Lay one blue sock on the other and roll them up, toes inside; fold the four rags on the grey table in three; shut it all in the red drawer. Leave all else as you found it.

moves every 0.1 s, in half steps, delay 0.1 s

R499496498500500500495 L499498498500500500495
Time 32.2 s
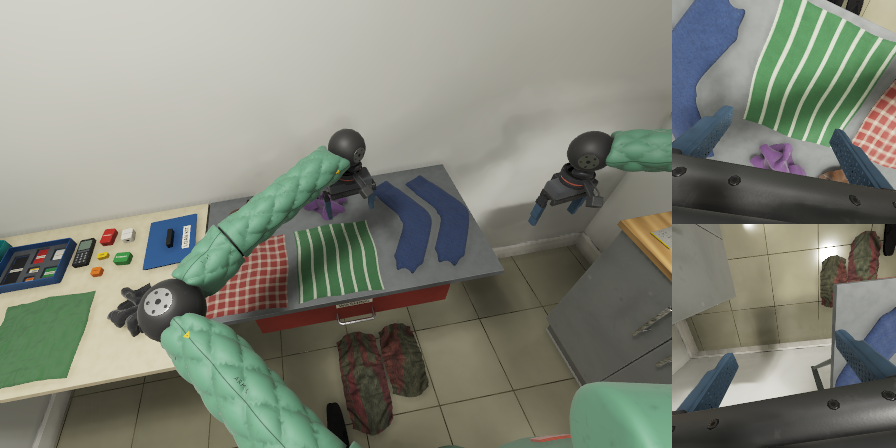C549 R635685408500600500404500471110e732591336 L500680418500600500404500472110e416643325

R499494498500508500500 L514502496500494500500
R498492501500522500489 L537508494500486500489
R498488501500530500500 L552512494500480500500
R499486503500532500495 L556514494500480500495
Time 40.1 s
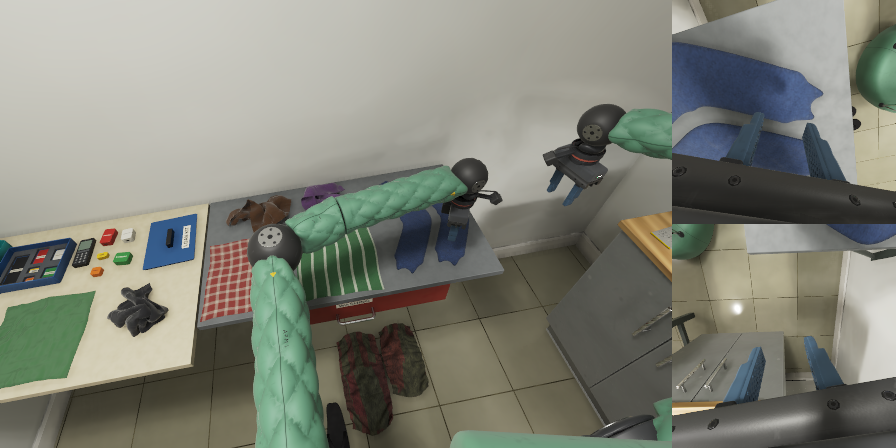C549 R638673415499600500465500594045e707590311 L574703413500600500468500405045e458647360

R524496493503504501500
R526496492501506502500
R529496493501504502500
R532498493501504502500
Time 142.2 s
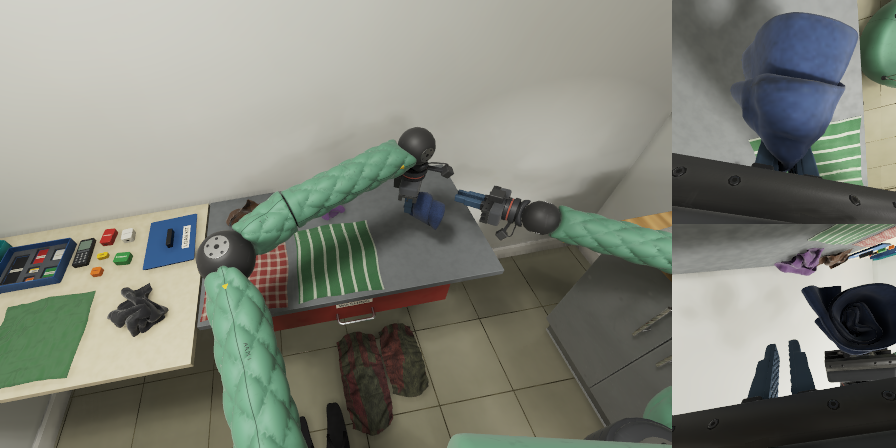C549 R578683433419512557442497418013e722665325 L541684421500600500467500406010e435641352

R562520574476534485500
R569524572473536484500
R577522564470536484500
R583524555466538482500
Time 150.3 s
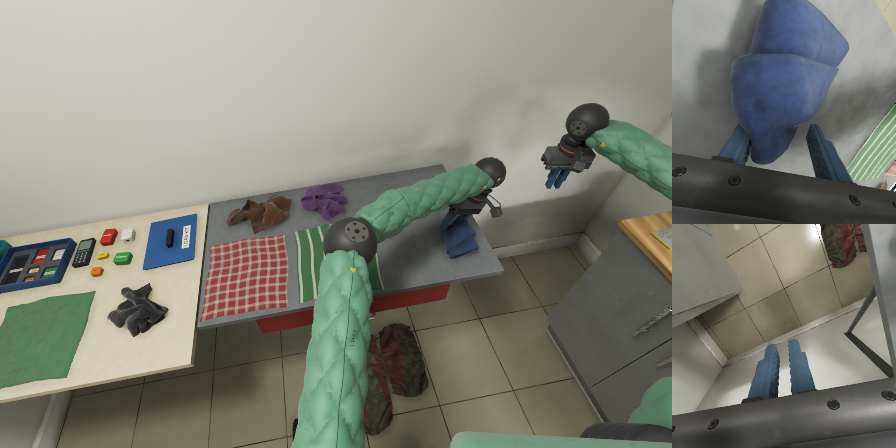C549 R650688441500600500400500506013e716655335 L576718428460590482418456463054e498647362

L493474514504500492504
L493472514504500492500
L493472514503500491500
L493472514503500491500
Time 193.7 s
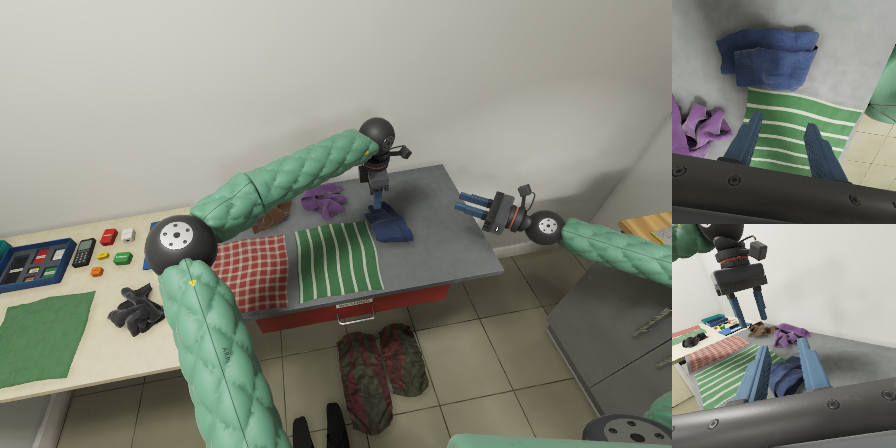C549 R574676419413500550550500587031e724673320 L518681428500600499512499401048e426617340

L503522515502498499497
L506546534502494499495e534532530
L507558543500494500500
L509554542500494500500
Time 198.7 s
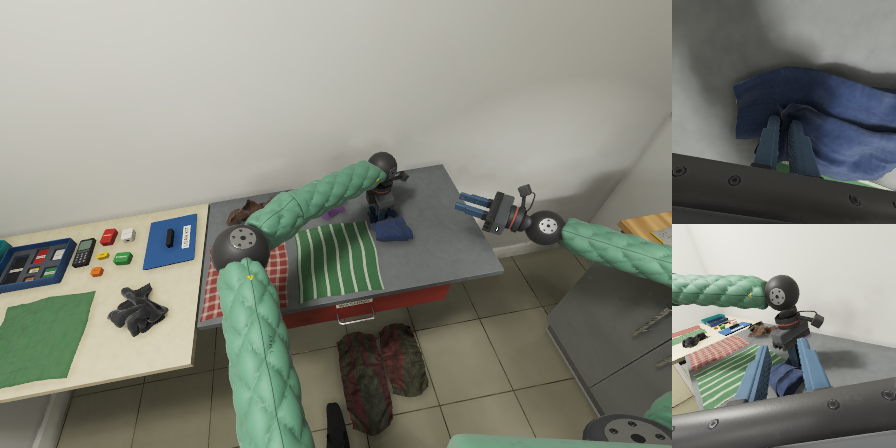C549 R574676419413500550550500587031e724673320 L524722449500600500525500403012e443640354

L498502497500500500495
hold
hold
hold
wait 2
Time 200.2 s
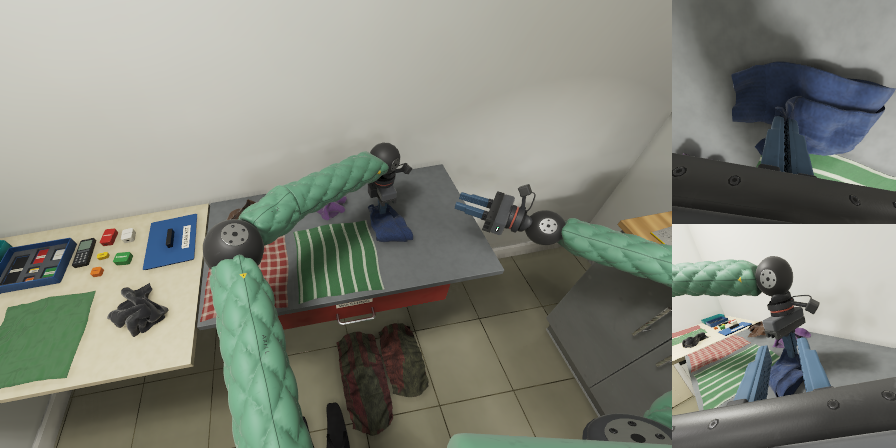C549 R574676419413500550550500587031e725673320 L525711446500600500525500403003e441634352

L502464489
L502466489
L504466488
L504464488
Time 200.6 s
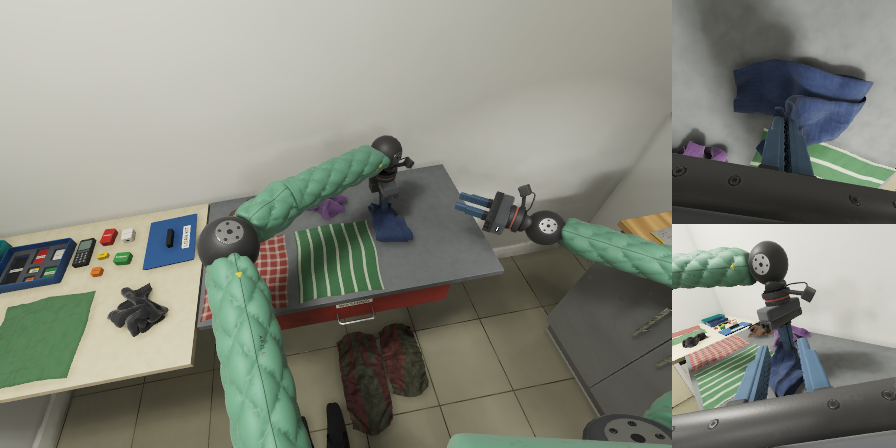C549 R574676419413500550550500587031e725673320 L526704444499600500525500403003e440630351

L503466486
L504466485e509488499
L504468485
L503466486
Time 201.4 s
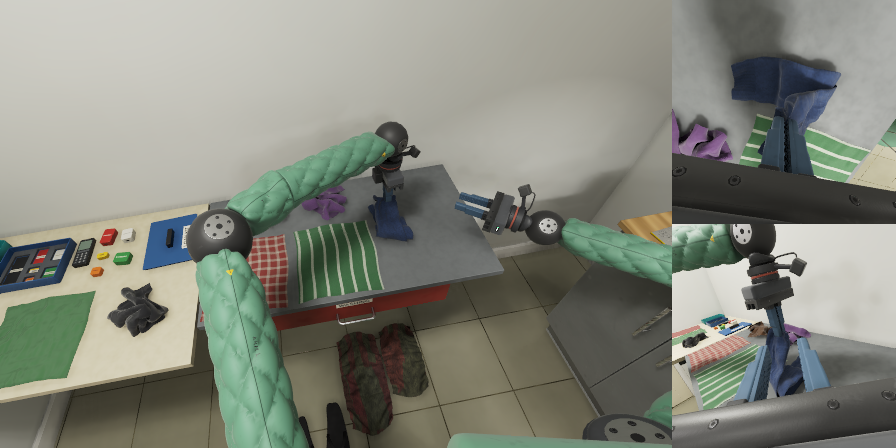C549 R574676419413500550550500587031e724673320 L528690439499600500525500403003e439622348

L504468485
L504466485
L503468486
L501480490
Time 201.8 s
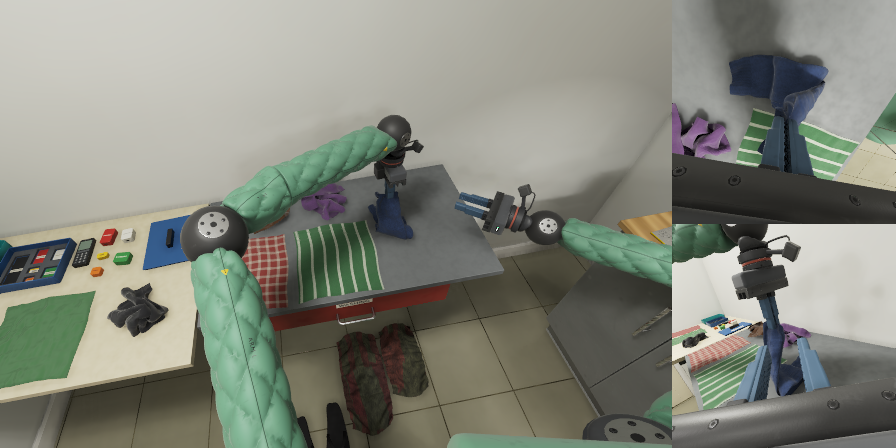C549 R574676419413500550550500587031e724673320 L529684436499600500525500403003e439618347

hold
hold
hold
hold
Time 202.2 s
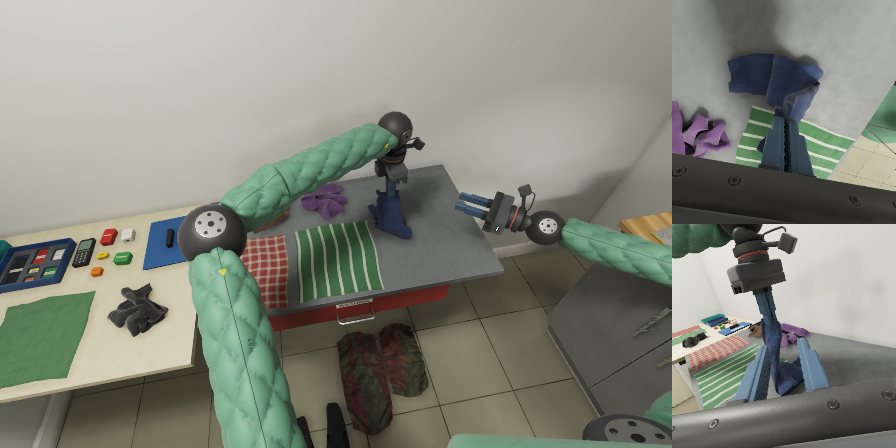C549 R574676419413500550550500587031e724673320 L529682435500600500525500403003e438617346

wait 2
L502486484
L506476472
L506472465
L506472465e502488496
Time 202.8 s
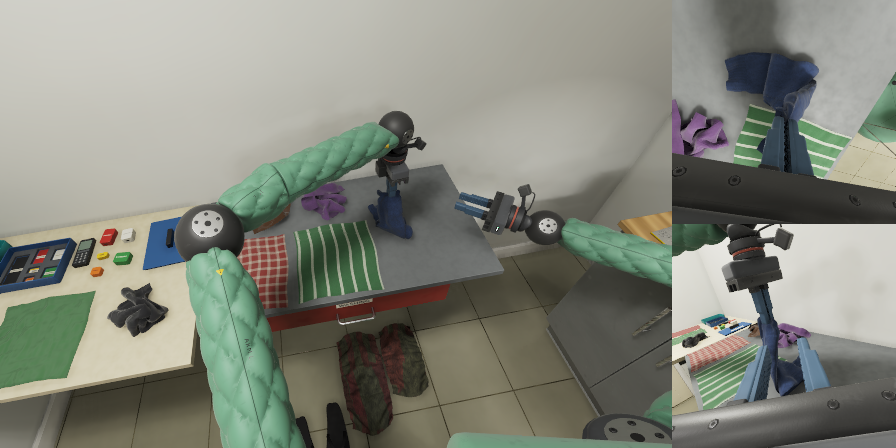C549 R574676419413500550550500587031e724673320 L530680432499600500525500403003e437616345

L505472468e501488494
L506472469e502490496
L505474468
L507472467
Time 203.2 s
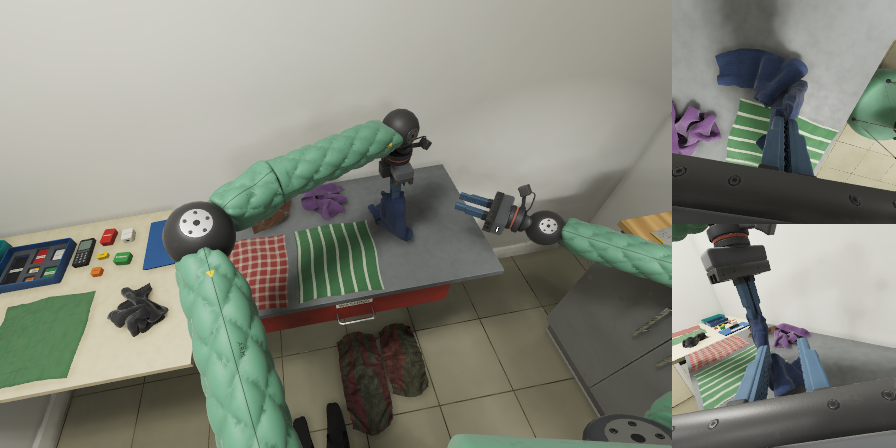C549 R574676419413500550550500587031e724673320 L532674425500600500525500403003e435611342

L507472467
L505472468
L503468476
L501462487
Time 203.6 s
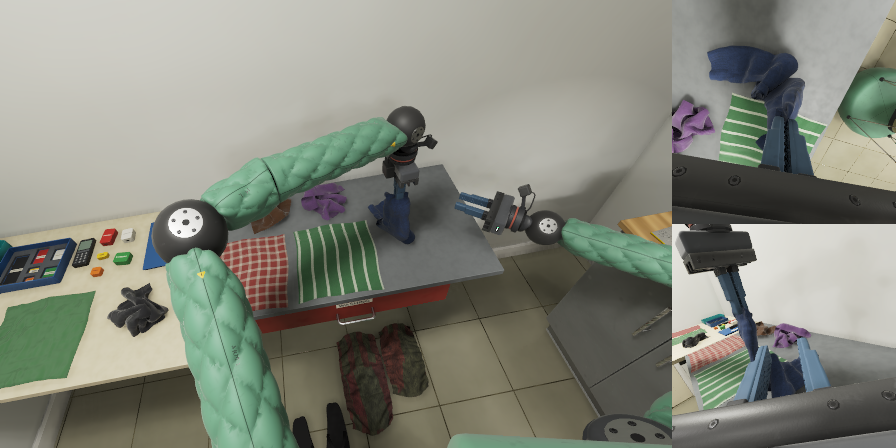C549 R574676419413500550550500587031e724673320 L533669419500600500525500403003e434607340

L499460491
L499460491
L499460491
L499460491
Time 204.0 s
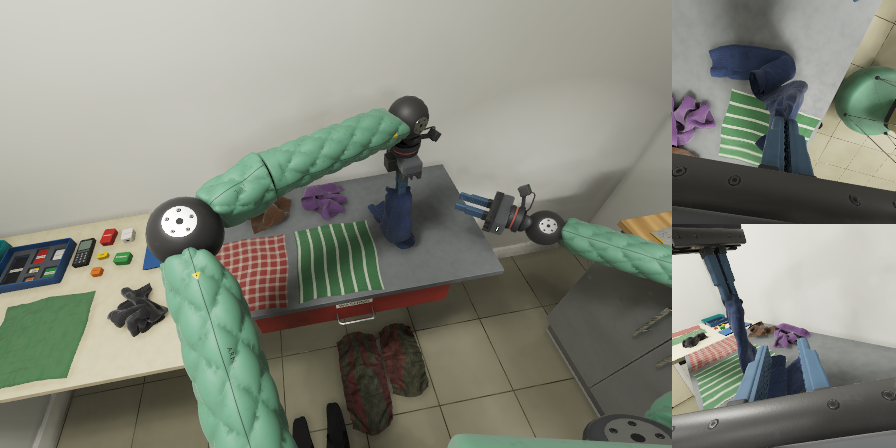C549 R574676419413500550550500587031e724673320 L533661417500600500525500403003e434604338

L499460491e514488500
L499460491e516486499
L501460490
L501460490
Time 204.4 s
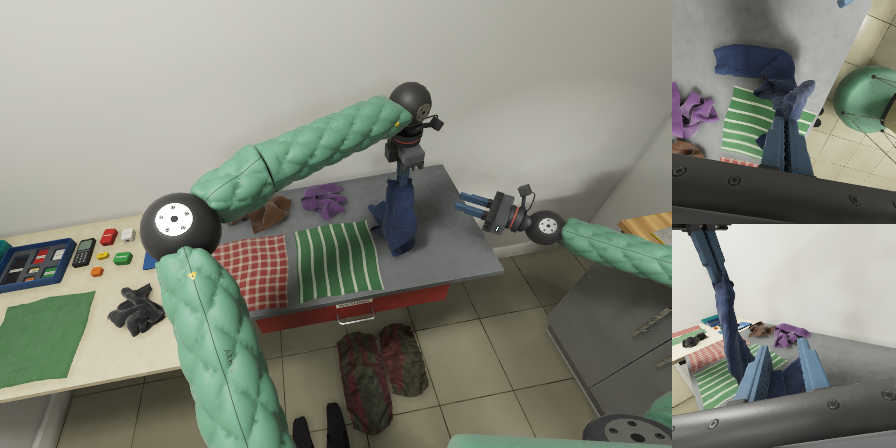C549 R574676419413500550550500587031e724673320 L534653416500600500525500403003e434600336

L500460493
L500460493
L499460491
L499460488
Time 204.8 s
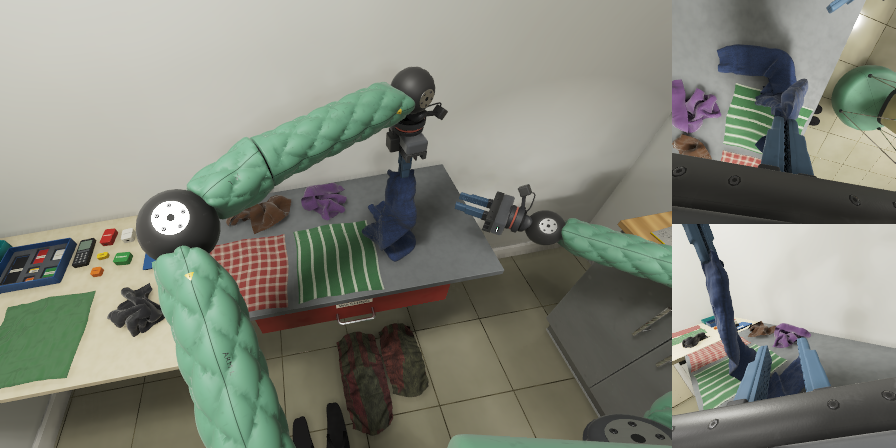C549 R574676419413500550550500587031e724673320 L534644414500600500525500403003e435596334

L501460490
L499460491
L499460491
L499460491
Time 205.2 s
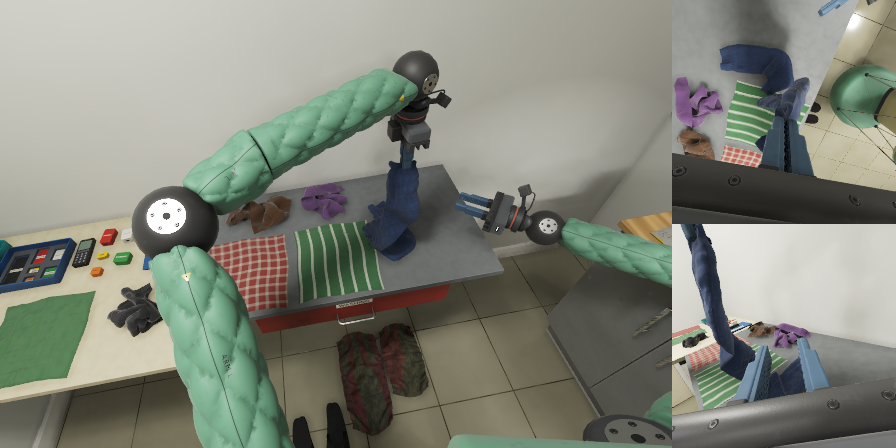C549 R574676419413500550550500587031e724673320 L534636413500600500525500403003e436593333

L501462490e517488501
L501460490e519488499
L499460491e518492502
L500464493e517494503
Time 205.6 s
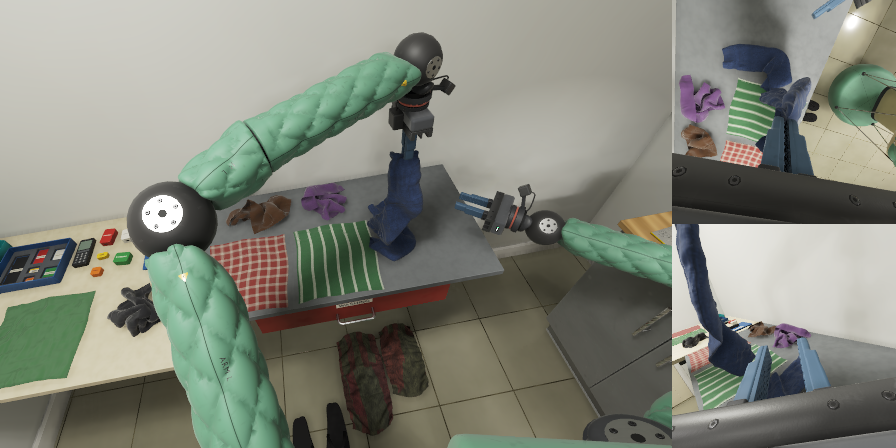C549 R574676419413500550550500587031e724673320 L534628411500600500525500403003e437589331

L500476493
L499490496
hold
hold
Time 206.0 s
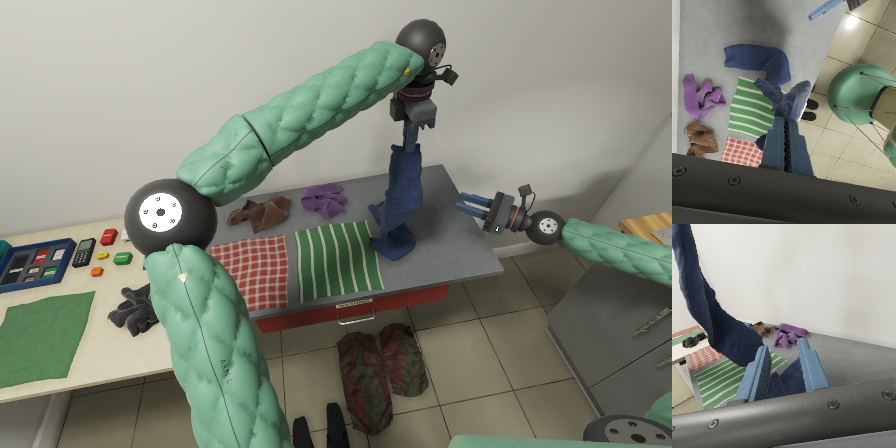C549 R574676419413500550550500587031e724673320 L535623411499600500525500403003e438587330

hold
hold
hold
hold
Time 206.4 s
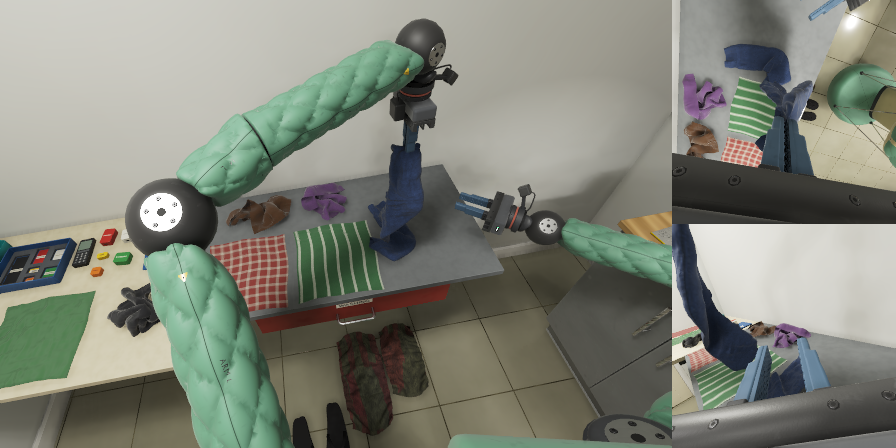C549 R574676419413500550550500587031e724673320 L535623411499600500525500403003e438587330

hold
hold
hold
hold
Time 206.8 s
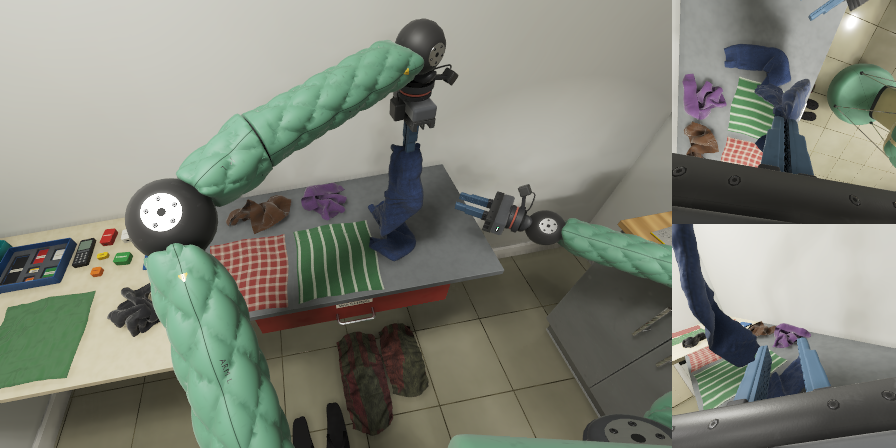C549 R574676419413500550550500587031e724673320 L535623411499600500525500403003e438587330

hold
hold
hold
hold
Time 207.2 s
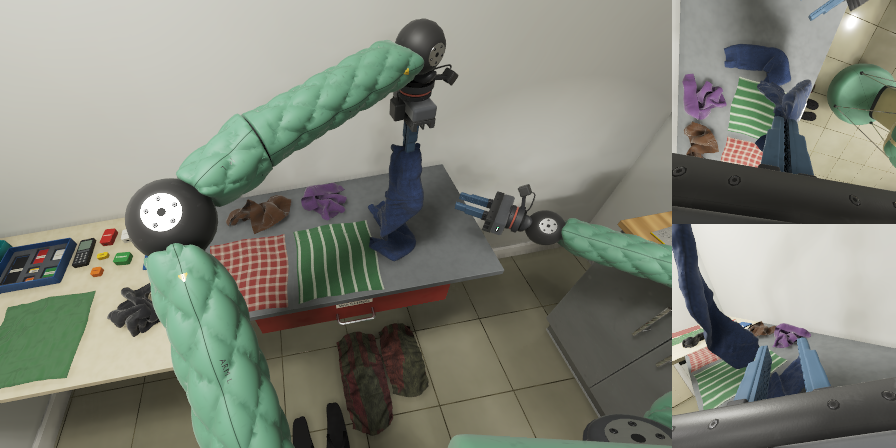C549 R574676419413500550550500587031e724673320 L535623411499600500525500403003e438587330

hold
R503496501500496493503 L501498494500498500500
R509498506500492486500 L506498491500494500500
R513496508502490482505 L508498490500492500500
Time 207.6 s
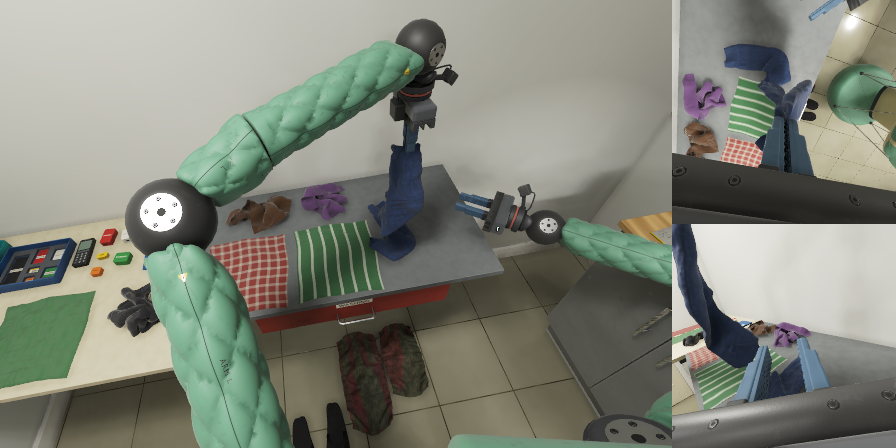C549 R574676420413502549549499587031e725672320 L535623411499600500526500403003e439587330

R516500509503488479500 L509500489502490499500
R519502511501486476500 L511500488502488499500
R521502513501486473500 L511500488500488500500
R522500512501486473504 L511500488499488498500
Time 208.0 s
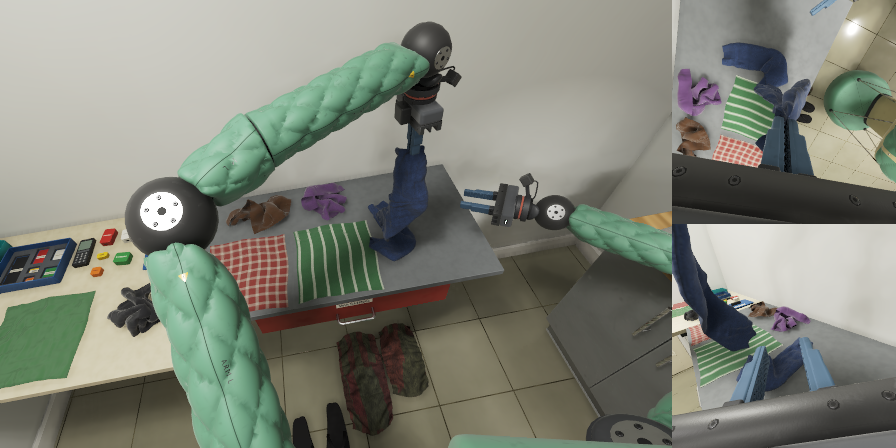C549 R578677422410516541540491591036e725670319 L537624409500600501533501406003e439586329

R523502513501486473500 L511500488499486498500
R523502513502486474500 L508498487500488500500
R525502512501484473500 L510498486500488500500
R525502512501484473504 L513500487500488500500
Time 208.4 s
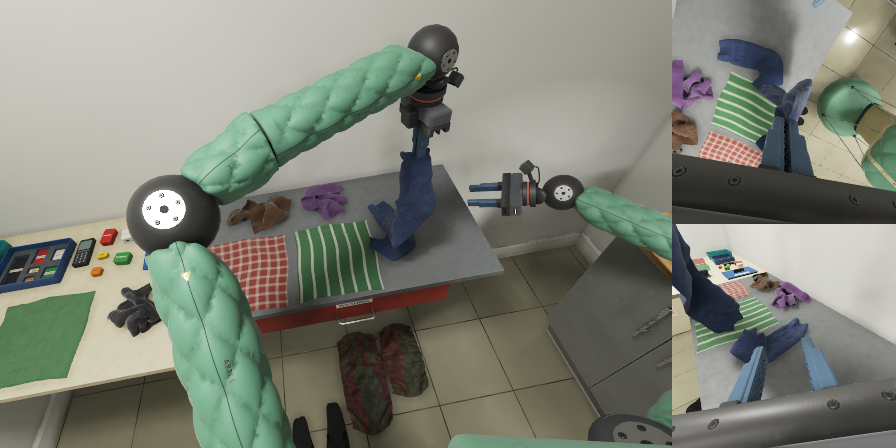C549 R584678426411533532527483595040e724670322 L540625407500600500542500409003e440585329

R526502514503486472500 L511500488500488500500
R526502514501486473500 L511500488500486500500
R526502514501486473500e482502534 L511500488502486499500
R525502512501486473503 L511500488502488499500
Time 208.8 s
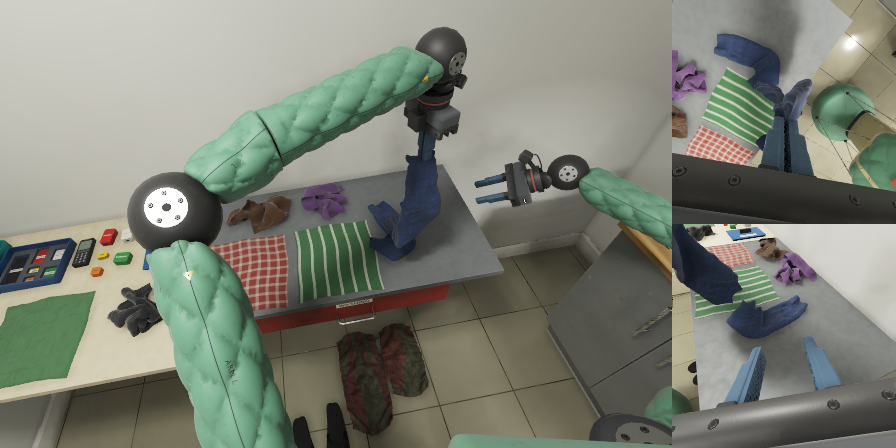C549 R590680429417551522512478597044e721671327 L543625405500600500551500414003e442583328

R527500511503484472500 L513498487500488500500
R528502513504486473500 L513498487500488500500
R531504518501486473500 L518502488500486500500
R534506518501486473500 L522504490499484498500
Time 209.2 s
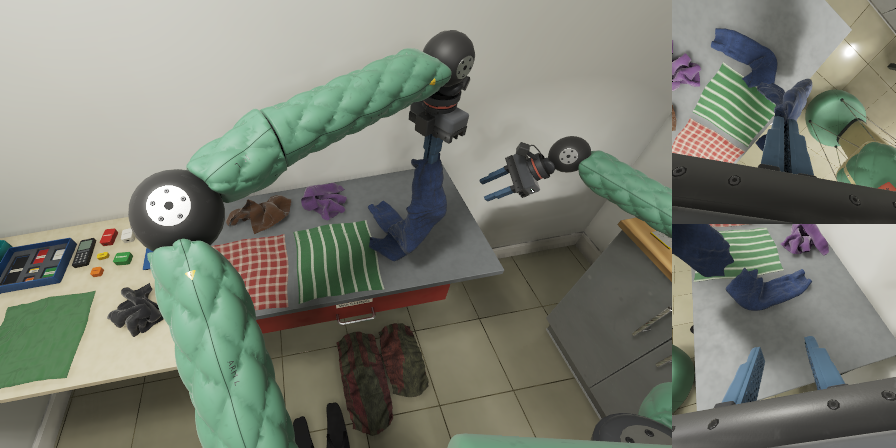C549 R597681433427567514496475597047e718670332 L546626403500600500558500419003e443582328

R538508521501486473500 L523506492500482500500
R538506521501486473500 L523506492500482500500e532496508
R537506519501486473500 L522506490500484500500
R535504520504484473500 L522504490502484499500
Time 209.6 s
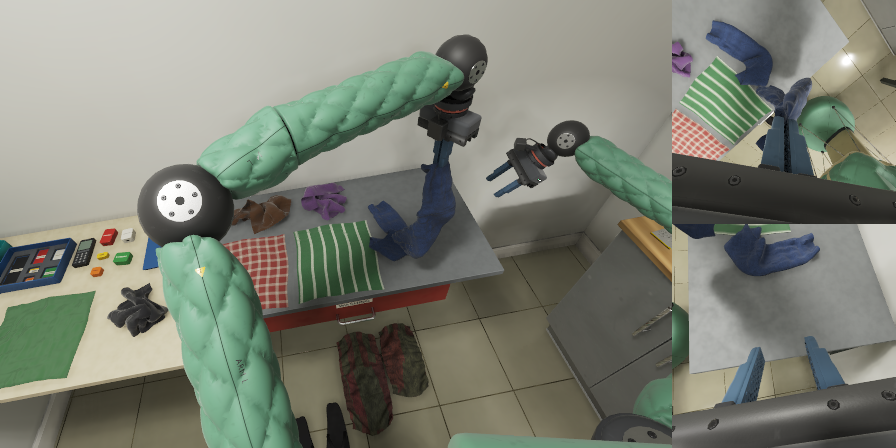C549 R605683438441580507481478596047e714671339 L551628401500600500568500427003e448580327

R536506522503484472500 L523504492502482499500
R538504521503486472500 L523504492500482500500
R538504521501486473500 L523506492500484500500
R540504521501486473500e477494530 L525506491500484500500
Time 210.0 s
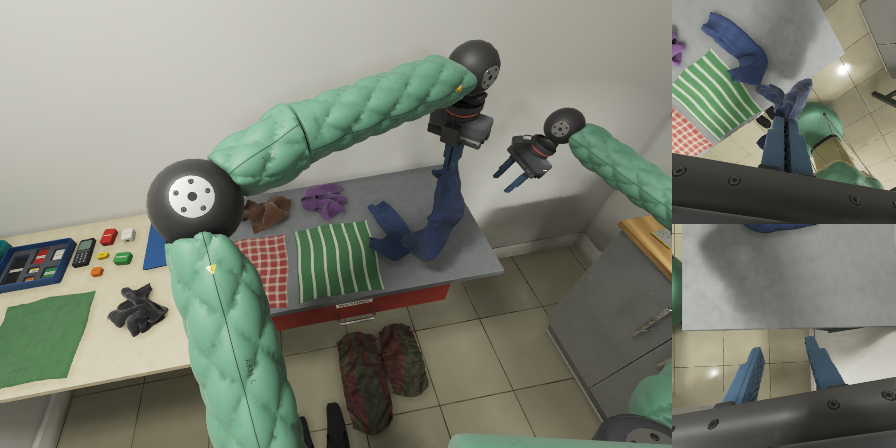C549 R614685443458591503465481592047e709670345 L557629400500600500577500437003e452578327

R538504521503486472500 L525506491500482500500
R538504521503486472500 L522504490500482500500
R539504522501486473500 L522504490502484499500
R539502522501484473500 L523504492502484499500
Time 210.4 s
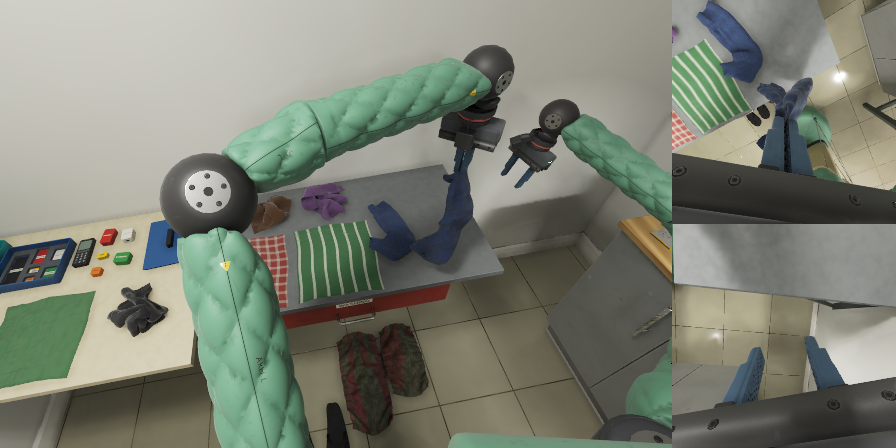C549 R623687448477597500453489587047e706669350 L562631399500600500585500447003e456576327

R539502522504486473500 L523504492500482500500
R538502521504486473500 L522504490500482500500
R525500512501490483500 L514502493500490500500
L504500495
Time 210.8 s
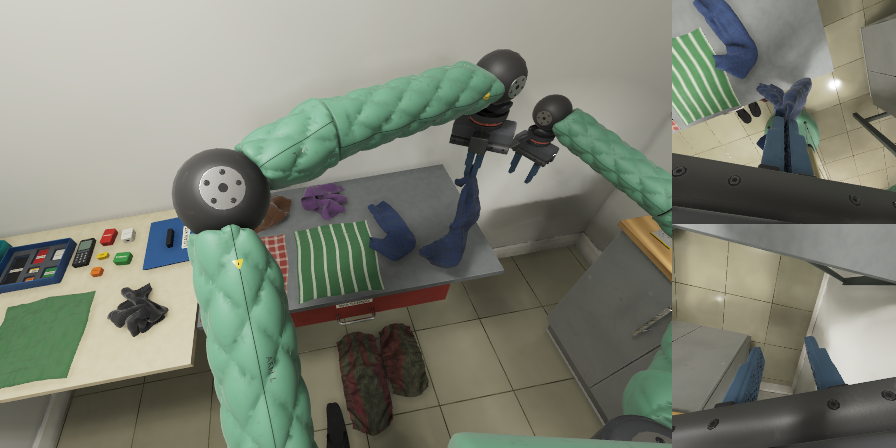C549 R631688453497600500442498581047e702668354 L568633397500600500591500459003e461575327

hold
hold
hold
hold
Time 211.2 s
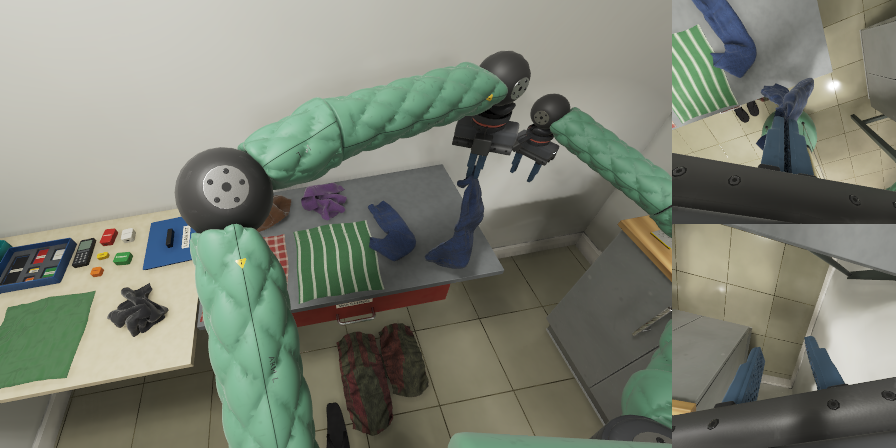C549 R632688454500600499440500580047e702667354 L569633397500600500591500460003e462575327

hold
R501498497
hold
R499496498502500499500
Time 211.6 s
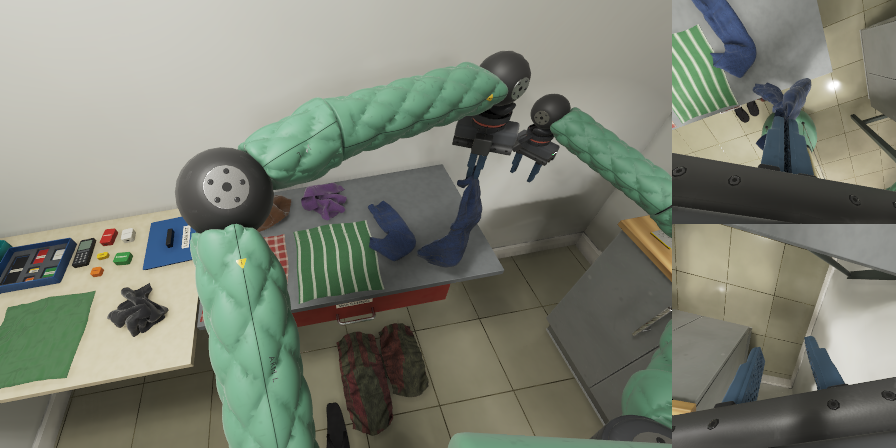C549 R633689454499600499440500580047e702667354 L569633397500600500591500459003e462575327

R499496498
hold
L501500497500498500500
L512508499500492500500
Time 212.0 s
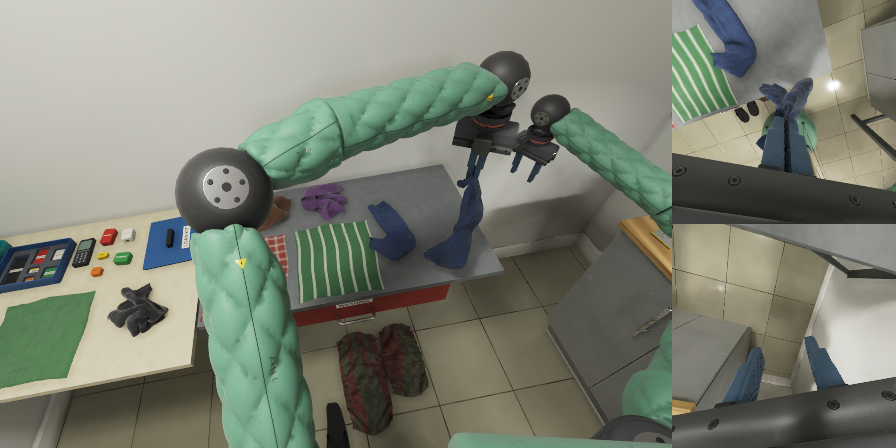C549 R633689454500600500440500580047e702667354 L569633397500600500591500459003e462575327

L521518503500488500500
L527522504500486500500
L527522504502486499500e538512518
L524522503502486499500e538512518
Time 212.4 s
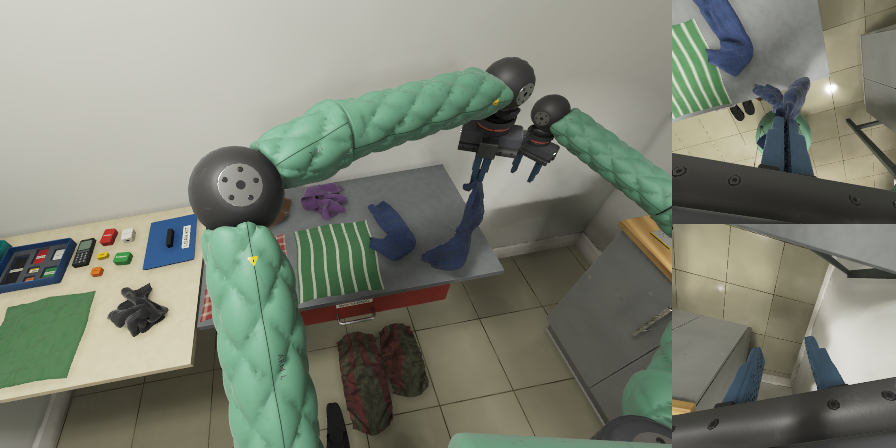C549 R633689454500600500440500580047e702667354 L573637398500600500594500467003e466575329

L524520503499484498500e538514518
L525522505499484498500e540518521
L524518503502488499500
L512510499
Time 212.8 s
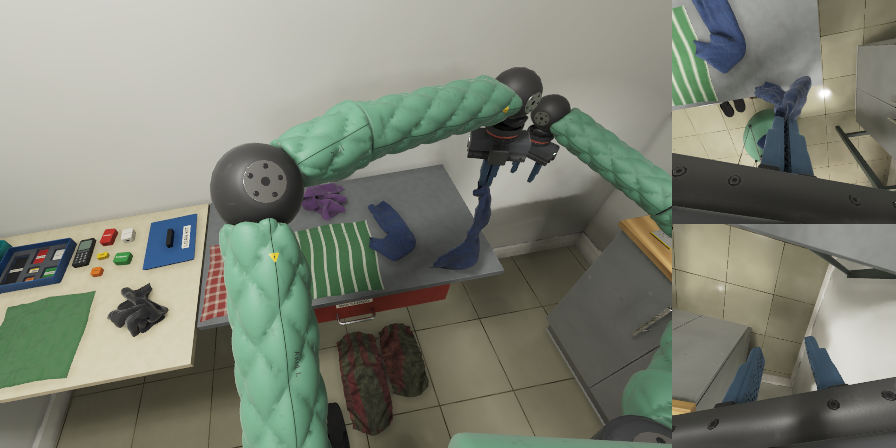C549 R633689454500600500440500580047e702667354 L579643400500600500597500478003e472576330

L502502496500498500500
hold
L498496497
hold
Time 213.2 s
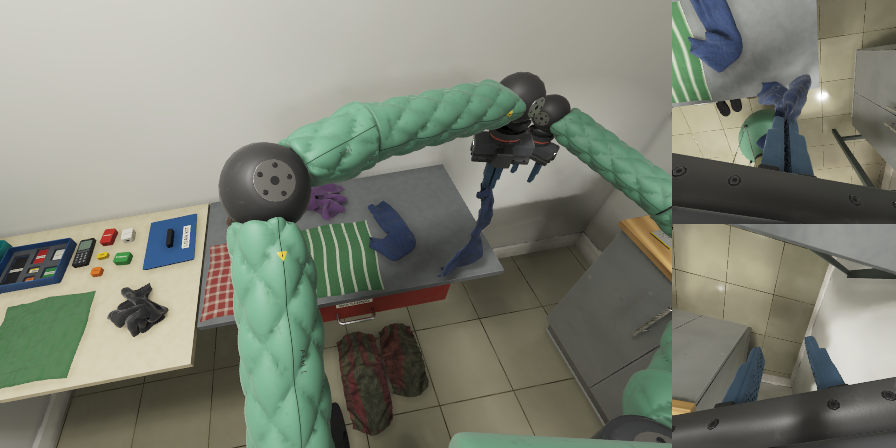C549 R633689454500600500440500580047e702667354 L580645400501600500598499480003e473576331

hold
hold
hold
hold
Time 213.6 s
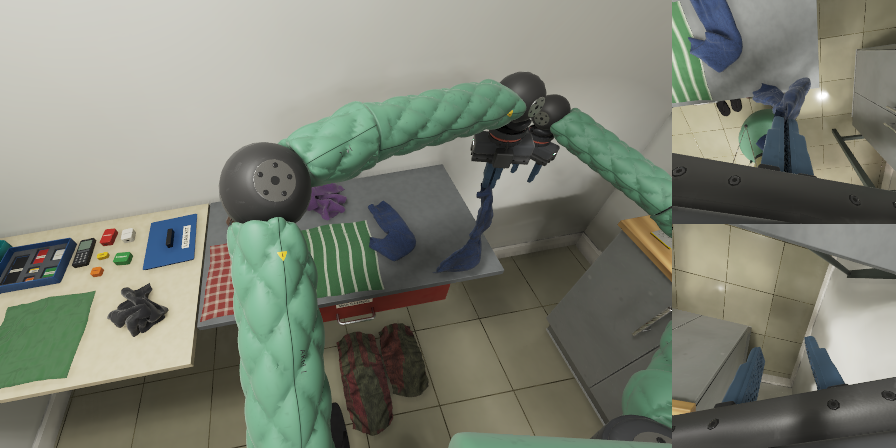C549 R633689454500600500440500580047e702667354 L581645400500600500598500480003e474576331

hold
hold
hold
hold
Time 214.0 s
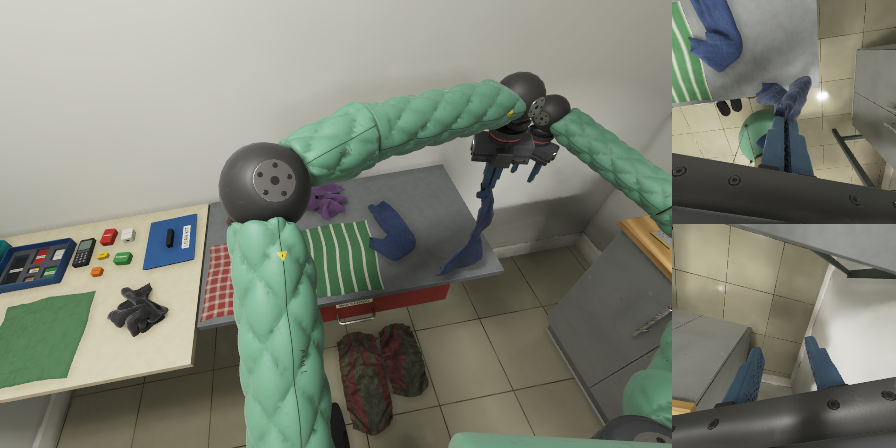C549 R633689454500600500440500580047e702667354 L581645400500600500598500480003e474576331

hold
hold
hold
hold
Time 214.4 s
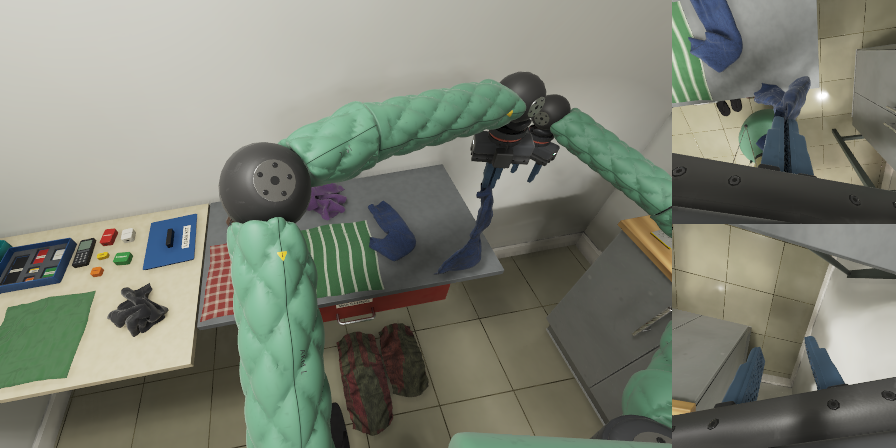C549 R633689454500600500440500580047e702667354 L581645400500600500598500480003e474576331

hold
hold
hold
hold
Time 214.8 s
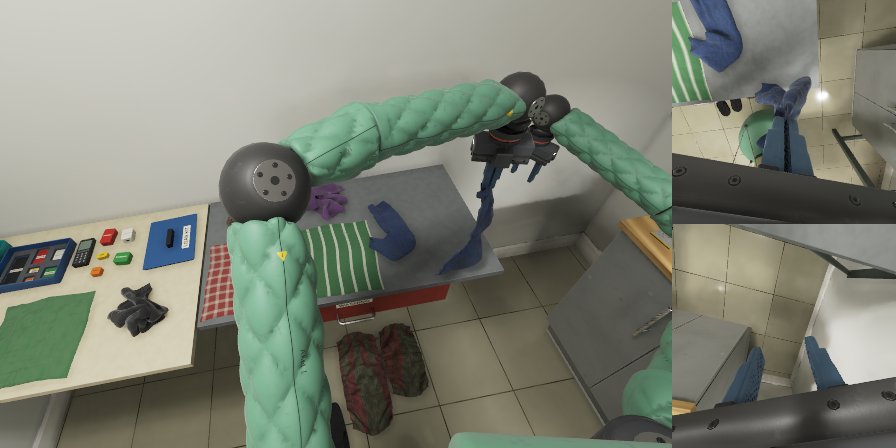C549 R633689454500600500440500580047e702667354 L581645400500600500598500480003e474576331

hold
hold
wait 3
L497506514500504500500
L498514530500508500500
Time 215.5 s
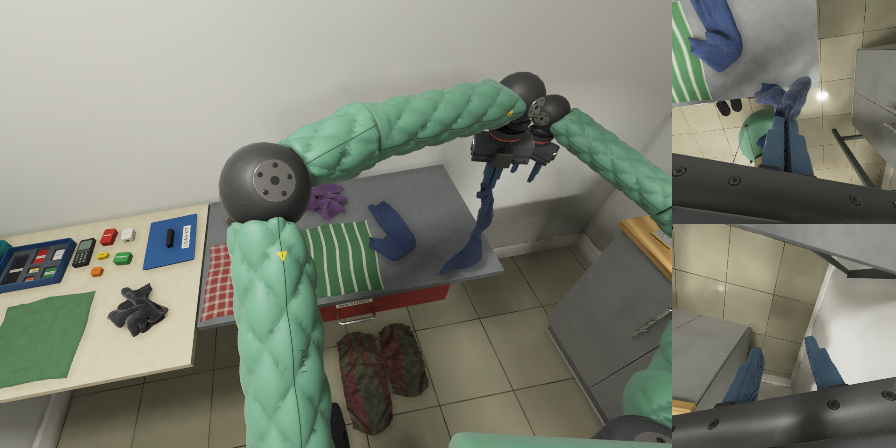C549 R633689454500600500440500580047e702667354 L581645400500600500598500480003e474576331

L498518537500510500500
L497518536500510500500
L497518536503510501500
L497516536503510501500
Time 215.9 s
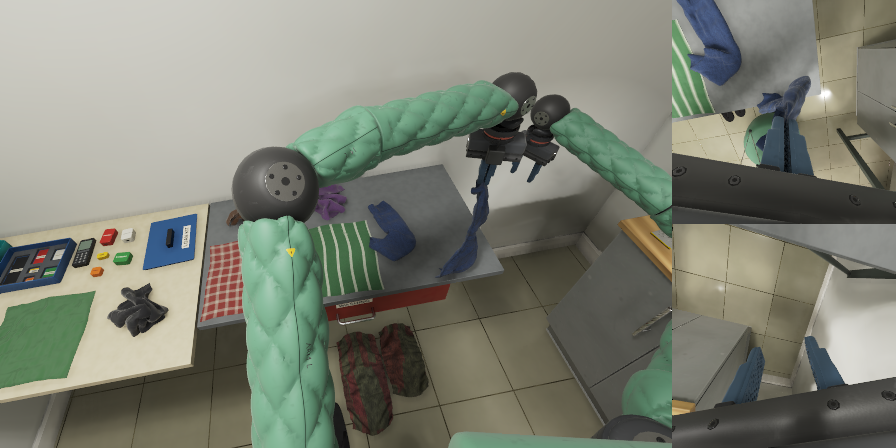C549 R633689454500600500440500580047e702667354 L580649408500600499596500473003e476582336

L496516534500510500500
L497518536500510500500
L497518536502510499500
L499516534502510499500
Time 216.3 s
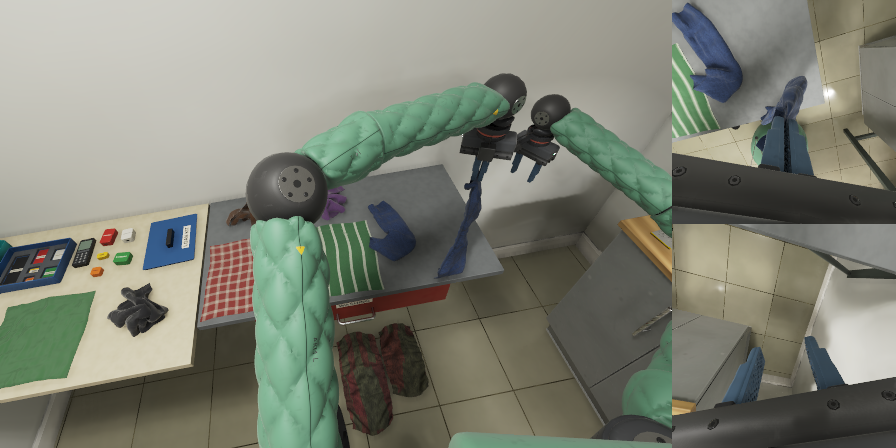C549 R633689454500600500440500580047e702667354 L580653416500600500594500466003e478587340

L497516536500512500500
L496518534501512502500
L492520532504510502500
L487522528504508502500
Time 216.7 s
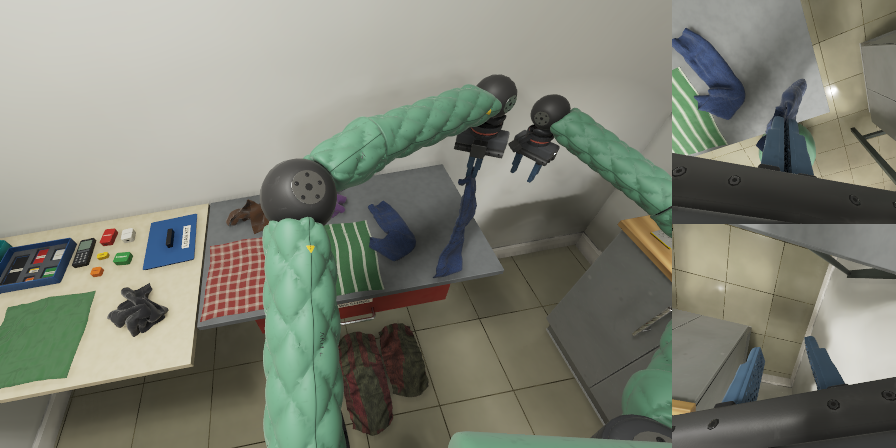C549 R633689454500600500440500580047e702667354 L580658425500600500591500458003e481594344

L486524526502508503500
L487524528502510503500
L487524528503510505500
L486524526505508504500e526530517
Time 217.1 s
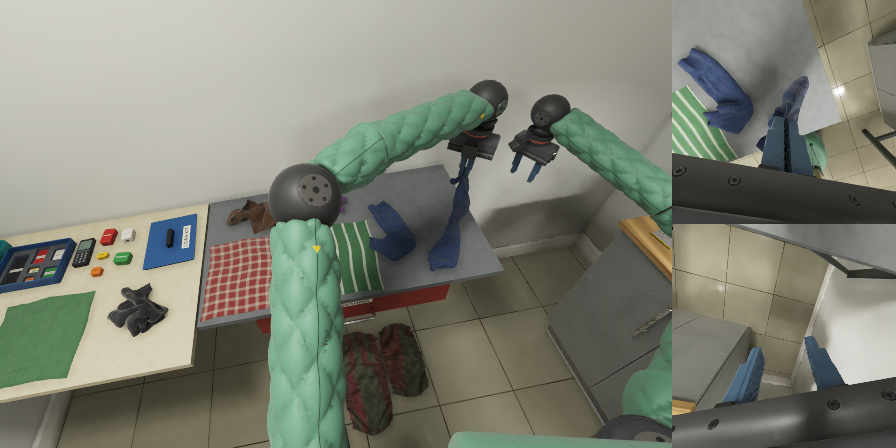C549 R633689454500600500440500580047e702667354 L577664432497600502587503452003e483598347

L486522526504508502500e526532517
L486522529502510503500
L486524529503510505500
L487524528505510504500
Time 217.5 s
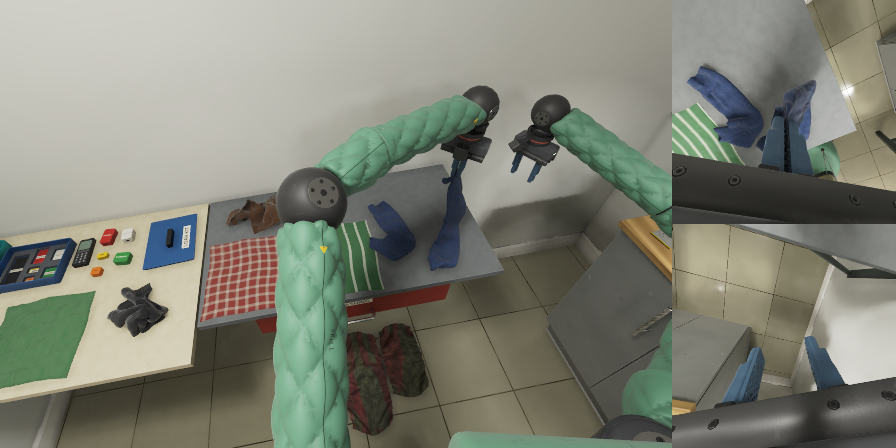C549 R633689454500600500440500580047e702667354 L575670438495600504584506446003e485602349

L486524526504510502500
L486522526502508503500
L487522528503508505500
L487524528503510505500
